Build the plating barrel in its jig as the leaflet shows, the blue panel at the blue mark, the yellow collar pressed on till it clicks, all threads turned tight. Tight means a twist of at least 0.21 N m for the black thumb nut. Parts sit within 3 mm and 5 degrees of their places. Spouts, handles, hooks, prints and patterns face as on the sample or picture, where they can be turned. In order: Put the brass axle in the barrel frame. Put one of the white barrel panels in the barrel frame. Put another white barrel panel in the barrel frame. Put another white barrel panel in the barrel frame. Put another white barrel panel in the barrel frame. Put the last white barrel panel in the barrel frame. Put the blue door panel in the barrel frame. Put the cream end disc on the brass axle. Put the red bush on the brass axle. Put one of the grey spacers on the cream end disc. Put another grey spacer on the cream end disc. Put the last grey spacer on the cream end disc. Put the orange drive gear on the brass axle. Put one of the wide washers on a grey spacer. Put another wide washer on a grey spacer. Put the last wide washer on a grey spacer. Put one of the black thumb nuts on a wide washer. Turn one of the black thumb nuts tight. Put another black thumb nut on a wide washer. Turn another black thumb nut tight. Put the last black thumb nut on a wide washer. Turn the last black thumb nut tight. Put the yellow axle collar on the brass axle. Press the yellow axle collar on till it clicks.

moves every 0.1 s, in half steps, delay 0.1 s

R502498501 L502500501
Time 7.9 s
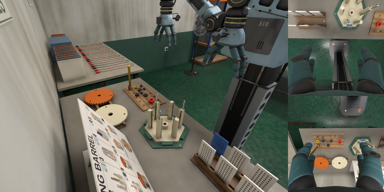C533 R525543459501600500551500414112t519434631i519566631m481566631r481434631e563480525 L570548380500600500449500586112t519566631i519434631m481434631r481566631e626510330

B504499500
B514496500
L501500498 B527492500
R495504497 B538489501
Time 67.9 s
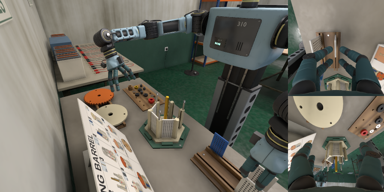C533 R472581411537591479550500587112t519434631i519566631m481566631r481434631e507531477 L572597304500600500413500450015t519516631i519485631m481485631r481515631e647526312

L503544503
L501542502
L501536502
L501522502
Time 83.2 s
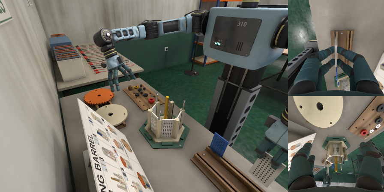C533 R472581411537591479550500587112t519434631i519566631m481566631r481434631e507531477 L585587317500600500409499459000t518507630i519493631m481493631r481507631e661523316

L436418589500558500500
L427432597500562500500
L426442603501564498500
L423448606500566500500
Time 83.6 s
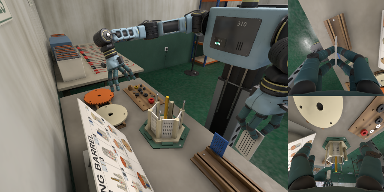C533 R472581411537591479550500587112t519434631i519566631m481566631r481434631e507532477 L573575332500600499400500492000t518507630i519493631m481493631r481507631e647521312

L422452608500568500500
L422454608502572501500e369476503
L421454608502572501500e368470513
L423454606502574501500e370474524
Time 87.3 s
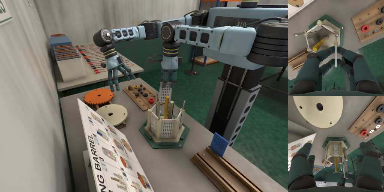C533 R472581411537591479550500587112t519434631i519566631m481566631r481434631e507532477 L524577398499600499499501600000t518507630i519493631m481493631r481507631e577520342

hold
hold
L504500499
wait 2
Lt500476486i500539466m500509494r500492494
Lm500493499r500507499
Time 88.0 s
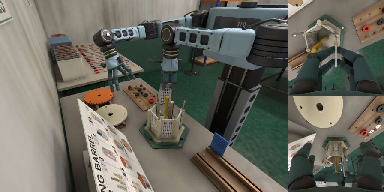C533 R472581411537591479550500587112t519434631i519566631m481566631r481434631e507532477 L524578398499600499499501600000t518507630i519493630m481492631r481508631e577520342

Lm500493499r500507499
Lm500493499r500507499
Lm500491500r500509500
Lm500490501r500509501
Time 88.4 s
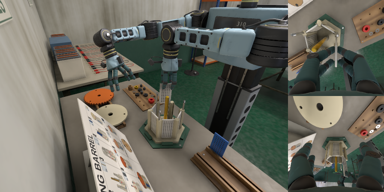C533 R472581411537591479550500587112t519434631i519566631m481566631r481434631e507532477 L524578398499600499499501600000t518507630i519493630m481485630r481515630e577520342

hold
hold
hold
L502512499
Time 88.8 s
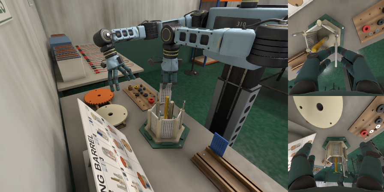C533 R472581411537591479550500587112t519434631i519566631m481566631r481434631e507532477 L524578398499600499499501600000t518507630i519493630m481477631r481522631e577520342

L502530499
L502554499
L502570499
L504582501
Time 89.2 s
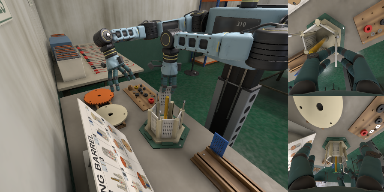C533 R472581411537591479550500587112t519434631i519566631m481566631r481434631e507532477 L524585397499600499499501600000t518507630i519493630m481477631r481522631e577524343

L504584499
L504578499
L502568499
L504552499
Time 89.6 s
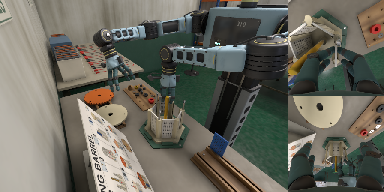C533 R472581411537591479550500587112t519434631i519566631m481566631r481434631e507532477 L524599397500600499499501600000t518507630i519493630m481477631r481522631e577530344

L504538499
L504522499
hold
hold
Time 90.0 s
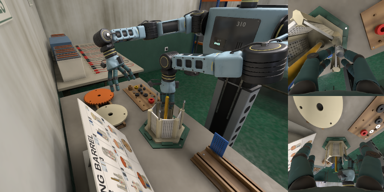C533 R472581411537591479550500587112t519434631i519566631m481566631r481434631e507532477 L524604397499600499499501600000t518507630i519493630m481477631r481522631e577532344

hold
Lt500490495i500525484m500507501r500493501
Lt500512500i500493499
Lt500514499r500494500
Lt500513498i500493499
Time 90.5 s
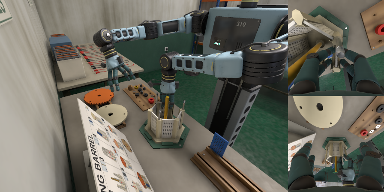C533 R472581411537591479550500587112t519434631i519566631m481566631r481434631e507532477 L524604397499600499499501600013t518518630i519489629m481483632r481516631e577532344

L502498501t500505500i500491500
Lt500497501i500496501
Lt500494502i500498502
hold
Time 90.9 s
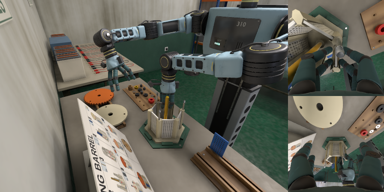C533 R472581411537591479550500587112t519434631i519566631m481566631r481434631e507532477 L524604397499600499499501600018t518518630i519484630m481484632r481515631e577532344

Li500501501
hold
hold
L502482499
L502460499
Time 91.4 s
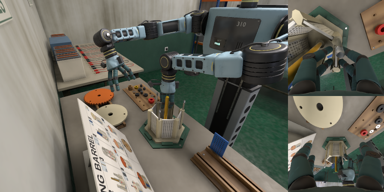C533 R472581411537591479550500587112t519434631i519566631m481566631r481434631e507532477 L524603397499600499499501600015t518515631i519485631m481484632r481515631e577532344

L502426499
L504398499
L507378498500496500500
L513374491500484500500
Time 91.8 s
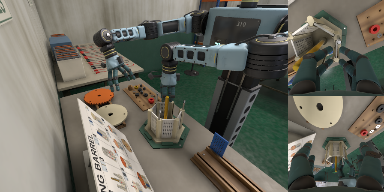C533 R472581411537591479550500587112t519434631i519566631m481566631r481434631e507532477 L524589397499600499498501600015t518515631i519485631m481484632r481515631e577525342

L531400467500458500500
L555436438501428498500
L573474416501408498500
L582500406502398499500
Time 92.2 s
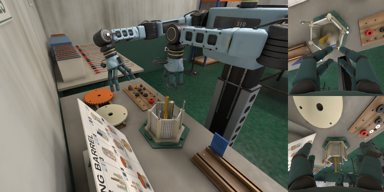C533 R472581411537591479550500587112t519434631i519566631m481566631r481434631e507532477 L533576387499600499460501592015t518515631i519485631m481484632r481515631e584519334

L584516406502396499500
L583522410501396498500
L581524411501396498500
L578524413501396498500e599506445
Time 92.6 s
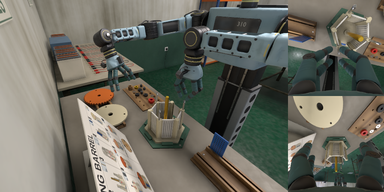C533 R472581411537591479550500587112t519434631i519566631m481566631r481434631e507532477 L545579372499600500416499554014t518515631i519485631m481484632r481515631e599521321

L579526411501396498500e606506451
L581526409501396498500e610504458
L584530408501394498500
L584536408501396498500
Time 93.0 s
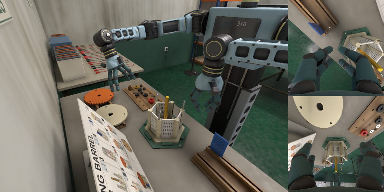C533 R472581411537591479550500587112t519434631i519566631m481566631r481434631e507532477 L558583357499600500400499497014t518515631i519485631m481484632r481515631e618522313

L577550417501402498500
L568562429501414498500
L546564452501440498500
L525556475498466499500
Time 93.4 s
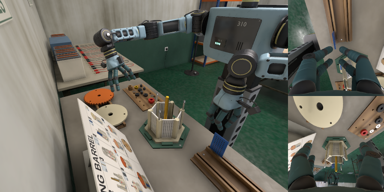C533 R472581411537591479550500587112t519434631i519566631m481566631r481434631e507532477 L568592347500600501410500456014t518515631i519485631m481484632r481515631e635525311

L510536492498486499500
hold
L501504502
hold
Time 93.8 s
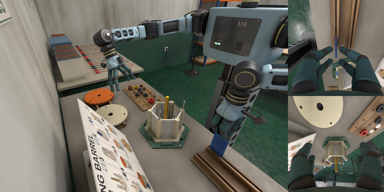C533 R472581411537591479550500587112t519434631i519566631m481566631r481434631e507532477 L569596345500600500413500450014t518515631i519485631m481484632r481515631e636526311

hold
hold
hold
L499500502
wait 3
L499510504
L499522504
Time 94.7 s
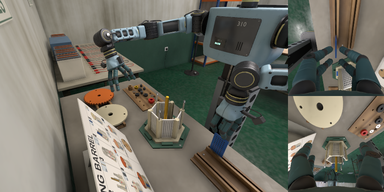C533 R472581411537591479550500587112t519434631i519566631m481566631r481434631e507532477 L568597345500600500413500450014t518515631i519485631m481484632r481515631e635527311

L499536504500498500500
L499542502
L502542501
L501536502
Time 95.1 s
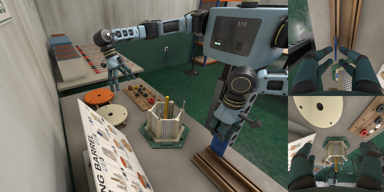C533 R472581411537591479550500587112t519434631i519566631m481566631r481434631e507532477 L568603346500600500414500450014t518515631i519485631m481484632r481515631e634529311

L502522501
hold
hold
hold
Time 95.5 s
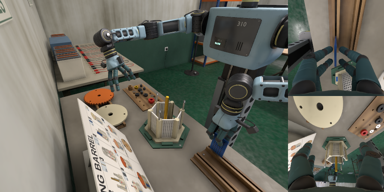C533 R472581411537591479550500587112t519434631i519566631m481566631r481434631e507532477 L568606346500600500414500449014t518515631i519485631m481484632r481515631e633530311

Lt500496500i500505500m500506499r500495500
L501498502500502500500
Lt500496500i500505500m500506500
Lt500496500i500505500m500505500r500495500
Lt500496500i500505500m500505500r500495500
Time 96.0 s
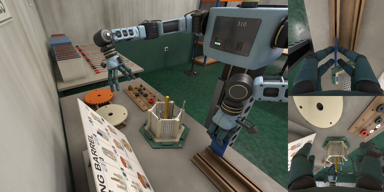C533 R472581411537591479550500587112t519434631i519566631m481566631r481434631e507532477 L568606346500600500413500450006t518511631i519489631m481490631r481511631e633530311

L502496501t500496500i500505500m500505500r500495500
L502482501498498499500t500496498i500508496m500508496r500492496
L502462501t500485491i500525485m500525485r500475485
L501428502t500475484i500537471m500537471r500463471
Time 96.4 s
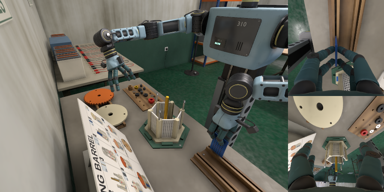C533 R472581411537591479550500587112t519434631i519566631m481566631r481434631e507532477 L568605346500600500413500450001t518509631i519492631m481492631r481509631e633529311

L498400506500500500500t500473482i500539468m500540467r500460467e507464496
L492380514m500539467e492458498
L482374528e471458499
L467378547e446458502
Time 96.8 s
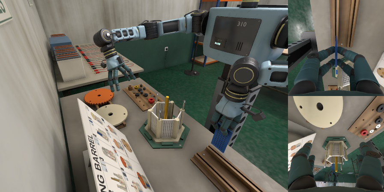C533 R472581411537591479550500587112t519434631i519566631m481566631r481434631e507532477 L567589347500600500414500450000t518507629i519493630m481493631r481507630e633523311

L455386563i500538468
L445400579
L438412589
L431426598
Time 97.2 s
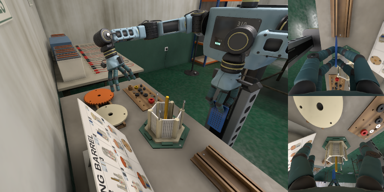C533 R472581411537591479550500587112t519434631i519566631m481566631r481434631e507532477 L560571357500600499414500450000t518507629i519493630m481493631r481507630e619517313

L428436603
L427448607
L424460609
L425484607e397480572
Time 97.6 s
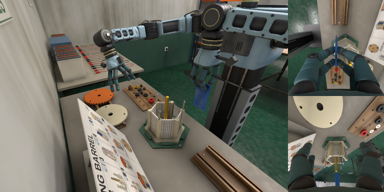C533 R472581411537591479550500587112t519434631i519566631m481566631r481434631e507532477 L548560374501600499414500450000t518507629i519493630m481493631r481507630e599512322

L428514601501500502500
L447554577
L467582549
L486586523
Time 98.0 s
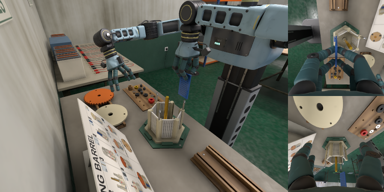C533 R472581412537591479550500587112t519434631i519566631m481566631r481434631e507532477 L536563390501600499414501450000t518507629i519493630m481493631r481507630e586512333

L498576506
L504566493
hold
hold
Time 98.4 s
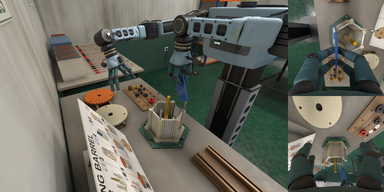C533 R472581412537591479550500587112t519434631i519566631m481566631r481434631e507532476 L535571393501600498414500450000t518507628i519494629m481493630r481508631e584515334

hold
hold
hold
hold
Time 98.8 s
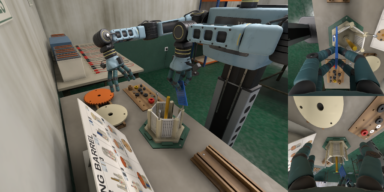C533 R472581411537591479550500587112t519434631i519566631m481566631r481434631e507532477 L535575391500600500414500450000t518508629i519494629m481494630r481508631e584517333

hold
hold
hold
hold
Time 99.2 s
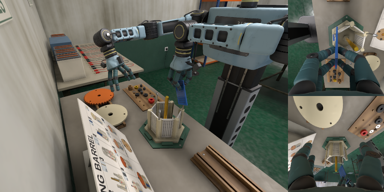C533 R472581411537591479550500587112t519434631i519566631m481566631r481434631e507532477 L535574391500600500413500450000t518508629i519494629m481494630r481508631e585517333

hold
hold
hold
L504500499
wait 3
L504506501520498511500
